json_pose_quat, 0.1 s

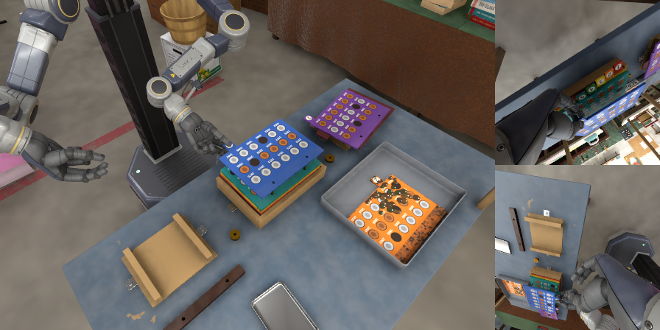R 536 -353 213, 49 85 -20, -10 -18 -98, 19, tips 15 30 124, 24 64 125, 6 64 125, -10 40 66, -22 40 59. L 606 -62 113, 97 19 15, -14 -6 99, 0, tips 15 -42 123, 24 -56 125, 7 -56 124, -10 -43 56, -22 -42 51. Base. Camera 1064 -380 727, -47 40 -79, 66 75 -2
{"right": {"position": [0.536, -0.353, 0.213], "rotation": [0.610, -0.750, 0.199, -0.162], "gripper": 0.019, "thumb": [0.015, 0.030, 0.124], "index": [0.024, 0.064, 0.125], "middle": [0.006, 0.064, 0.125], "ring": [-0.010, 0.040, 0.066], "little": [-0.022, 0.040, 0.059]}, "left": {"position": [0.606, -0.062, 0.113], "rotation": [0.475, 0.422, 0.496, 0.592], "gripper": 0.000, "thumb": [0.015, -0.042, 0.123], "index": [0.024, -0.056, 0.125], "middle": [0.007, -0.056, 0.124], "ring": [-0.010, -0.043, 0.056], "little": [-0.022, -0.042, 0.051]}, "base": [0.000, 0.000, 0.000]}

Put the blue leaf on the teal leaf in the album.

{"right": {"thumb": [0.015, 0.029, 0.124], "index": [0.024, 0.065, 0.125], "middle": [0.007, 0.064, 0.125]}, "left": {"position": [0.606, -0.061, 0.109], "rotation": [0.477, 0.424, 0.494, 0.591], "thumb": [0.020, -0.084, 0.095], "index": [0.018, -0.030, 0.111], "middle": [0.004, -0.037, 0.113], "ring": [-0.011, -0.043, 0.056], "little": [-0.022, -0.041, 0.051]}}
